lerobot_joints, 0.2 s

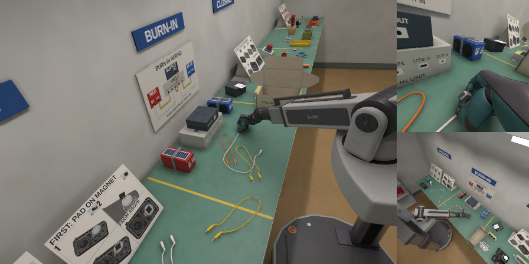R joints 47 64 69 17 -20 21, 528 -430 -5, 46 15 -88, 32 -95 0, 0, tips 19 40 103, 20 49 101, 7 33 70, -8 29 64, -17 31 56. Torso joints 702. Base. Camera 373 633 785, 29 -76 -58, -96 -25 -15
{"j1.pos": 46.6, "j2.pos": 64.2, "j3.pos": 68.5, "j4.pos": 16.8, "j5.pos": -19.6, "j6.pos": 21.1, "grip.pos": 0, "thumb_x.pos": 19.1, "thumb_y.pos": 40.4, "thumb_z.pos": 103.1, "index_x.pos": 20.5, "index_y.pos": 48.7, "index_z.pos": 101.1, "middle_x.pos": 6.7, "middle_y.pos": 32.7, "middle_z.pos": 69.9, "ring_x.pos": -7.9, "ring_y.pos": 28.8, "ring_z.pos": 64.2, "little_x.pos": -17.1, "little_y.pos": 30.7, "little_z.pos": 56.3, "t1.pos": 701.7, "forward.pos": 0.0, "left.pos": 0.0, "turn_left.pos": 0.0}

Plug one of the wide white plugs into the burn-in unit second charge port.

{"j1.pos": 46.6, "j2.pos": 64.2, "j3.pos": 68.4, "j4.pos": 16.9, "j5.pos": -19.5, "j6.pos": 20.9, "grip.pos": 0, "thumb_x.pos": 16.5, "thumb_y.pos": 32.9, "thumb_z.pos": 103.2, "index_x.pos": 18.5, "index_y.pos": 62.8, "index_z.pos": 103.6, "middle_x.pos": 6.7, "middle_y.pos": 34.7, "middle_z.pos": 80.6, "ring_x.pos": -8.9, "ring_y.pos": 30.3, "ring_z.pos": 73.9, "little_x.pos": -17.1, "little_y.pos": 31.7, "little_z.pos": 66.9, "t1.pos": 701.7, "forward.pos": 0.0, "left.pos": 0.0, "turn_left.pos": 0.0}
